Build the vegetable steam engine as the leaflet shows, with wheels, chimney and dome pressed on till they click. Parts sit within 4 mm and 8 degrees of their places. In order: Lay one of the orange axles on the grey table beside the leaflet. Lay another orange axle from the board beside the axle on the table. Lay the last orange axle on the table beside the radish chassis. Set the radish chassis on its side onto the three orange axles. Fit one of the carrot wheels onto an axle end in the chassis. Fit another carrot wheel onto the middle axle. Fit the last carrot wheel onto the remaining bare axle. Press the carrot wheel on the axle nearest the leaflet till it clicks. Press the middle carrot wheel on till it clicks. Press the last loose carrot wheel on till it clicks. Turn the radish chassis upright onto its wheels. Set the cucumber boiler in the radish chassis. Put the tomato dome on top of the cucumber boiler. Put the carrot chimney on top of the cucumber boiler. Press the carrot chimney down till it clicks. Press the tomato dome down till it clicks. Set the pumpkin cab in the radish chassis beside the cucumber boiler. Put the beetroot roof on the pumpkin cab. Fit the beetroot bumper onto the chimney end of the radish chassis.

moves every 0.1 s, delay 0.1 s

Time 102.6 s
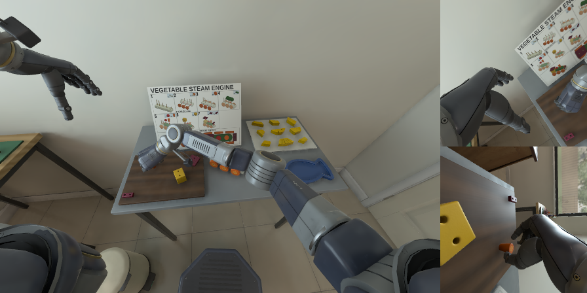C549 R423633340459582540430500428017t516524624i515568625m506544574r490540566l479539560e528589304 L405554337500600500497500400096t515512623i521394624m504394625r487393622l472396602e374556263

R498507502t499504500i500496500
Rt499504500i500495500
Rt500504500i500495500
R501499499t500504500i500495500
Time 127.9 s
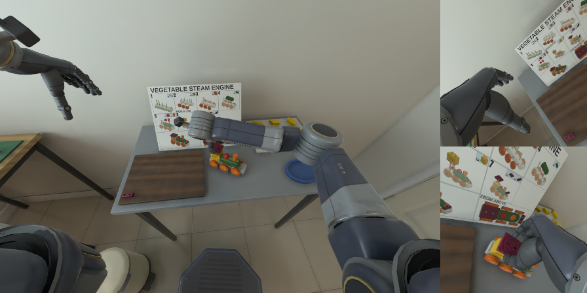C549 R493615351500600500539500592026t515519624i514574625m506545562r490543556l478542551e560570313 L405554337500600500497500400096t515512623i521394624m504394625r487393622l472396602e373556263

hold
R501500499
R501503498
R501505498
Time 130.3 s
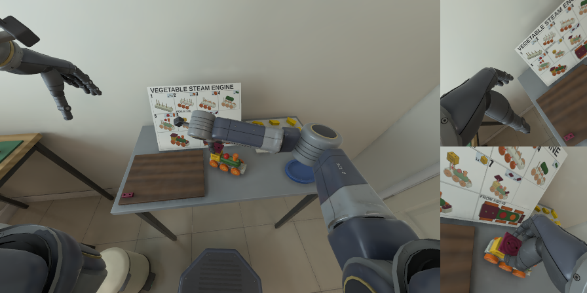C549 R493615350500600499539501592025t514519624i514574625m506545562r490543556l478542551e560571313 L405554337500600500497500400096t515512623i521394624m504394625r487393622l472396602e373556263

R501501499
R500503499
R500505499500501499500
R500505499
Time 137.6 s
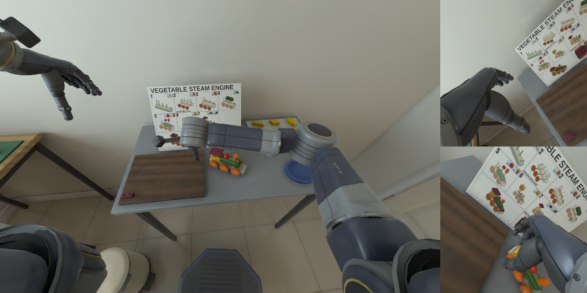C549 R469613339502600500472500596036t515511624i515582626m506544573r490541565l479540559e554570313 L405554337500600500497500400096t515512623i521394624m504394625r487393622l472396602e373556263

R452501475500474501500
R452503475500475501500e473500499
R452504475500476501500e471498498
R452505474500476501500
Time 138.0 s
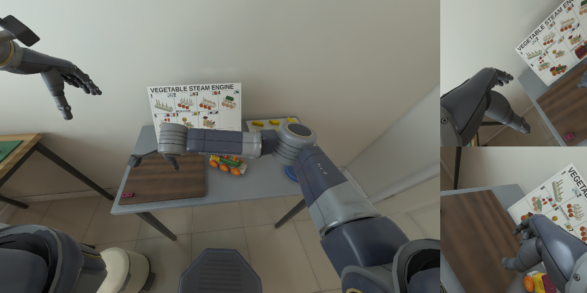C549 R444614327501600501434500575036t515511624i515582626m506544574r490541566l479539560e542570313 L405554337500600500497500400096t515512623i521394624m504394625r487393622l472396602e374556263

R452506474499475501500
R452508475499474501500
R453509476500473501500e465504489
R456511476500472501500
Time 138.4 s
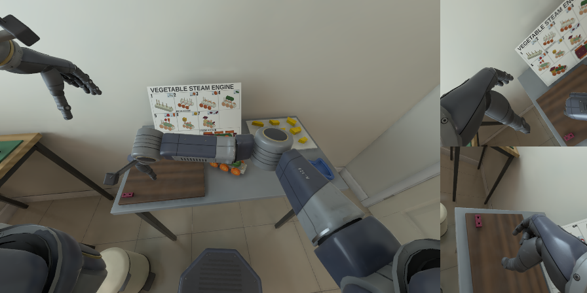C549 R425618318501600500412501548036t515511624i515582626m506544574r490541566l479539560e527572309 L405554337500600500497500400096t515512623i521394624m504394625r487393622l472396602e374556263

R459512478500472501500
R466513482500471501500
R473514485500472501500
R483515490500477501500
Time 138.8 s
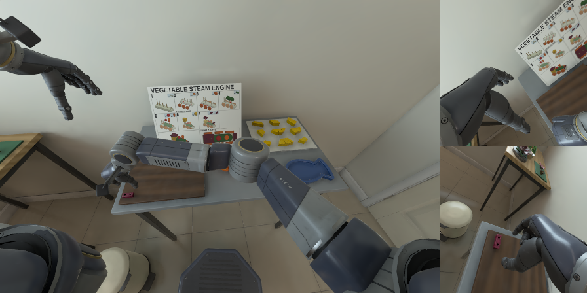C549 R409624310500600500400500507036t515511624i515582626m506544574r490541566l479539560e513576302 L405554337500600500497500400096t515512623i521394624m504394625r487393622l472396602e374556263

R492513494500484500500
R499508498500492500500
R501502499
hold
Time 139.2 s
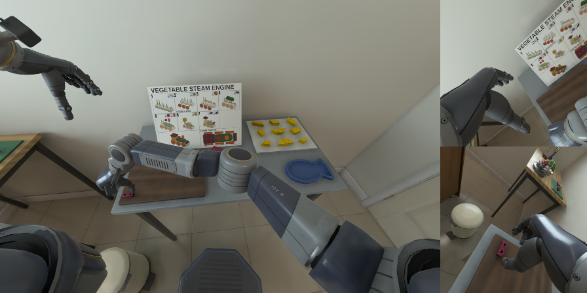C549 R407628308500600500400500492036t515511624i515582626m506544574r490541566l479539560e509578298 L405554337500600500497500400096t515512623i521394624m504394625r487393622l472396602e374556263

R501499499
R501501499t500504500i500496500
R502509498t500505500
R503518498i500495500
R503520499t500504500i500495500
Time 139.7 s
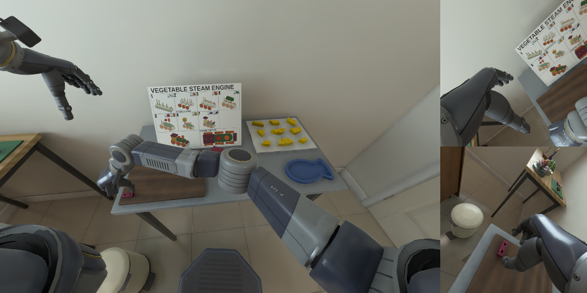C549 R407630308500600500400500492031t515515624i515579626m506544574r490541566l479539560e509580298 L405554337500600500497500400096t515512623i521394624m504394625r487393622l472396602e374556263

R502516499t500504500i500494500
R501509498i500494500
Rt500504500i500494500
Rt500504500i500494500
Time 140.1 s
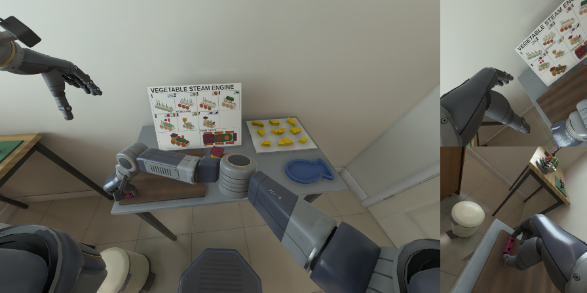C549 R407636308500600500400500492024t516519625i515572626m506544574r490541566l479539560e509582297 L405554337500600500497500400096t515512623i521394624m504394625r487393622l472396602e374556263

Ri500495499
Rt500509498i501490497m500500498r500500498l500500498
Rt501515497i502485496m500500497r500500497
R502497500t501516496i502485496m500500497l501500497e499495502
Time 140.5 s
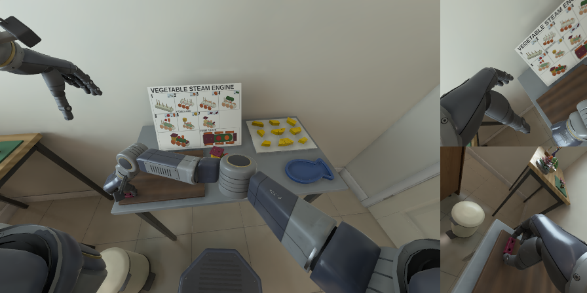C549 R407637308500600500400500492022t515520624i515570625m506544572r490541564l478539558e509582297 L405554337500600500497500400096t515512623i521394624m504394625r487393622l472396602e374556263

R502487500500502500500t501517496i502484496m500500497r500500497
R504474500500505500500m500500497r500500497l501501498
R511461501500512500500m500500497l500500498
R521454504500520500500t501516497m500500497r500500497l500500498
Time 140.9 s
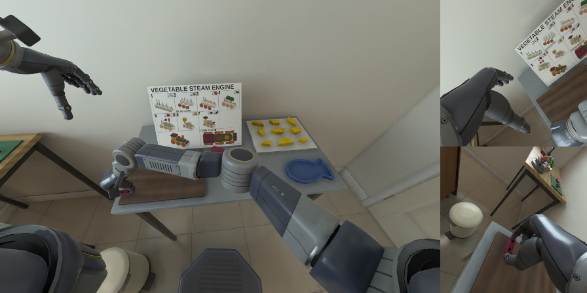C549 R411623309500600500400500505021t516520624i515570625m507544568r490541561l479540555e513577301 L405554337500600500497500400096t515512623i521394624m504394625r487393622l472396602e374556263

R530455506500524500500e530476521
R537460508500525500500m500500497r500501497l500501498e531477519
R542465510500524500500e533481516
R546470511500523500500m500500497r499501498l500501498e535482514
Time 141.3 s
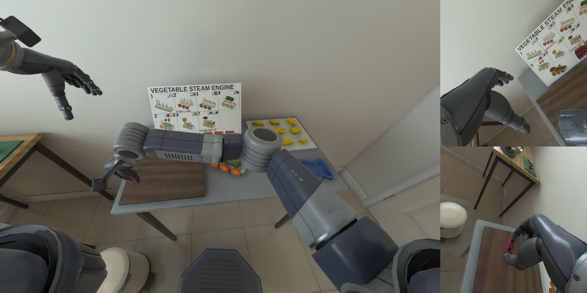C549 R424609313500600501407499537021t515520624i515570625m507544565r491541558l479541553e527568310 L405554337500600500497500400096t515512623i521394624m504394625r487393622l472396602e374556263

R549474511499522500500
R550478512499521499500
R551481512499521499500m500501499r500501499l500501499
R553485512500521500500e538489504
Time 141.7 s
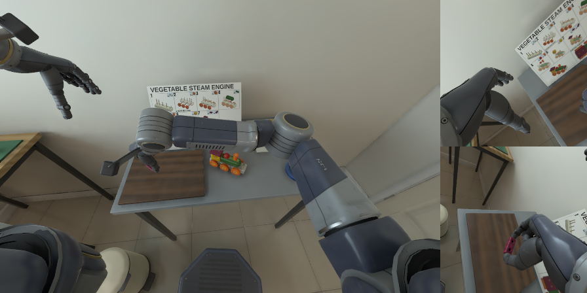C549 R446598318499600500424499565021t515520624i515570625m507544563r490542557l478541552e543562314 L405553337500600500497500400096t515512623i521394624m504394625r487393622l472396602e374555263

R554488513500520500500
R554491513499519499500
R554494513499519499500
R554497513499520499500e538498495
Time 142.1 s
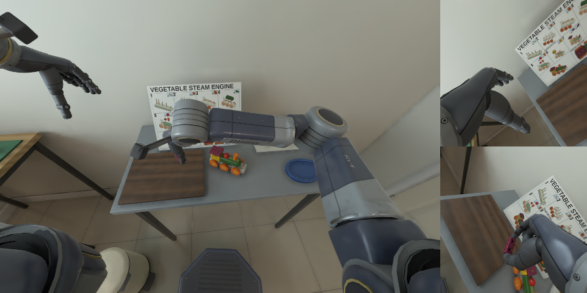C549 R469594324499600501446499584022t515520624i515570625m507545563r490542556l478542551e561560314 L405553337500600500497500400096t515512623i521394624m504394625r487393622l472396602e374555263

R554500513499521499500e537499493
R554503513500521499500e536501491
R554507513500521500500e537504488
R553511512499522500500e535506487
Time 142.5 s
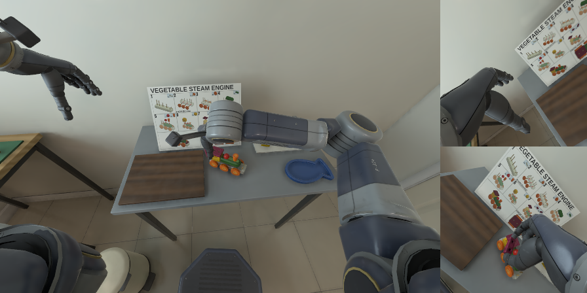C549 R496598331499600500480499598022t515520624i515570625m507545563r490542556l478542551e577562309 L405555337500600500497500400096t515512623i521394624m504394625r487393622l472396602e373557263

R552516512500523500500
R550521512500524499500
R545527511500526499500
R539535509500527499500e513516491
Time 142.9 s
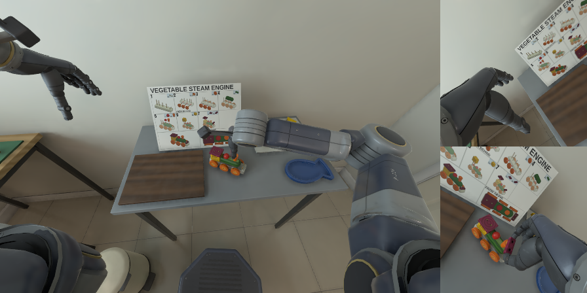C549 R514606336499600500512500599022t515520624i515570625m507545563r490542556l478542551e589567303 L405554337500600500497500400096t515512623i521394624m504394625r487393622l472396602e373556263

R528538506500523500500e504517494
R517537503500518500500e499518497
R508530501500511499500
R503521500500505499500
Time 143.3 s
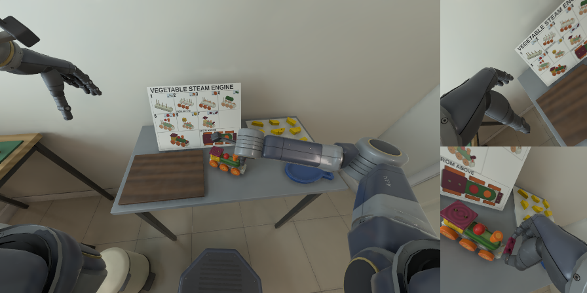C549 R523622338500600500539500592022t515520624i515570625m507545563r490542556l478542551e590574301 L405554337500600500497500400096t515512623i521394624m504394625r487393622l472396602e373556263

R501511499
hold
hold
hold
R501500499
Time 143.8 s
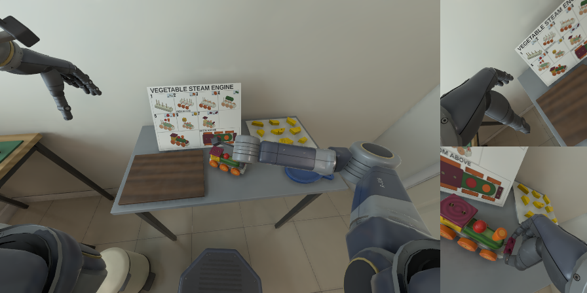C549 R523624338500600500541500591022t515520624i515570625m507545563r490542556l478542551e589576301 L405554337500600500497500400096t515512623i521394624m504394625r487393622l472396602e373556263

R501503499
R501505499500500501500
R501505499
R501505498501500501500
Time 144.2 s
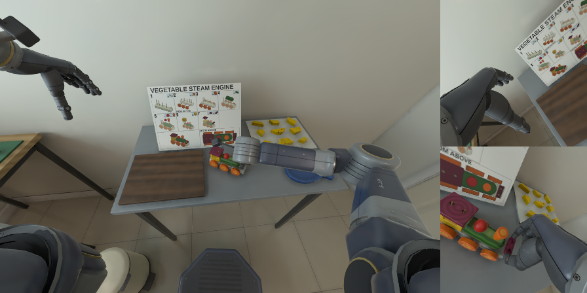C549 R523626338499600500540500591022t515520624i515570625m507545563r490542556l478542551e590577301 L405554337500600500497500400096t515512623i521394624m504394625r487393622l472396602e373556263

R501505498
R501505499
R501505499
R500505499
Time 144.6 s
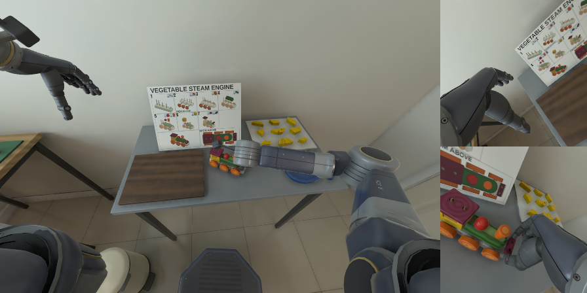C549 R523629338499600500540500591022t515520624i515570625m507545563r490542556l478542551e590579300 L405554337500600500497500400096t515512623i521394624m504394625r487393622l472396602e373556263

R500505499
R501505499
hold
hold
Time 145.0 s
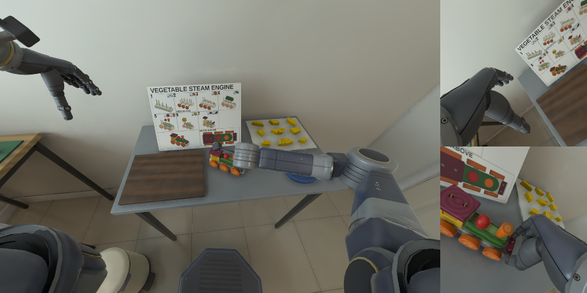C549 R523631338499600501541500591022t515520624i515570625m507545563r490542556l478542551e590580299 L405554337500600500497500400096t515512623i521394624m504394625r487393622l472396602e373556263

Ri502485497
R500500499500500501500t501508499i501493499
Rt500499500i500500499
R501499499t500498500i500501500
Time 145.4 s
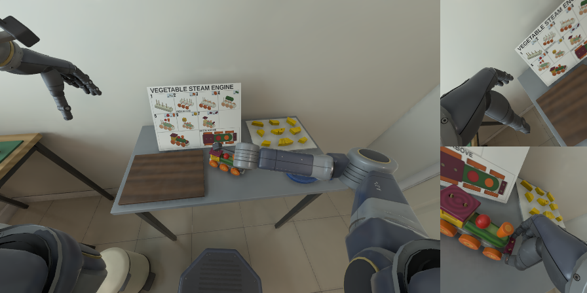C549 R523631338498600500541500591023t516520624i515571625m507545563r490542556l478542551e590580299 L405554337500600500497500400096t515512623i521394624m504394625r487393622l472396602e373556263

R501499499501500501500t500497500i500502500e502497500
R501499499t500497500i500503500
R501497498500500501500t500495500i500506500m500499503r500499502l500499502
R502488498t500497500m500499507r500499504
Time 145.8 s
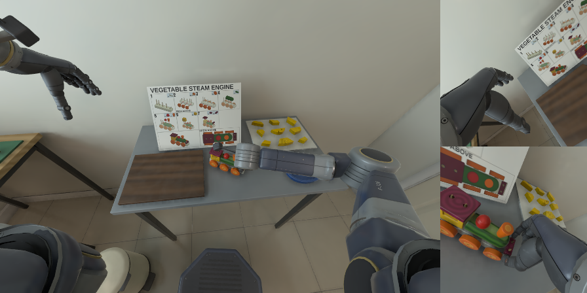C549 R523630338497600501540500591029t515516624i515575625m507544563r490542557l478542552e591579299 L405554337500600500497500400096t515512623i521394624m504394625r487393622l472396602e373556263

R503477496t500499500i500504500m500498507l501498505
R506465489m500500506r500499506l500499504e505484501
R509458482500500499500m500500505l500500503e507478501
R511460479r500499505l500500502e509469500
